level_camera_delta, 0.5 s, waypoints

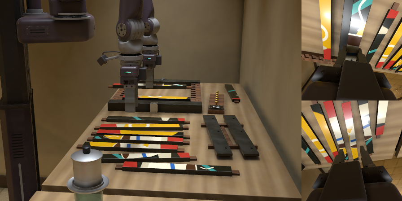R -57 315 1095, 0 100 0, -10 0 -100, 51. L -4 339 1479, 0 100 -1, -6 -1 -100, 34. Base. Camera 456, 0 26 96, 100 0 0

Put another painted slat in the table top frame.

R501495500500500500500 L535482701501503501467 B500500500
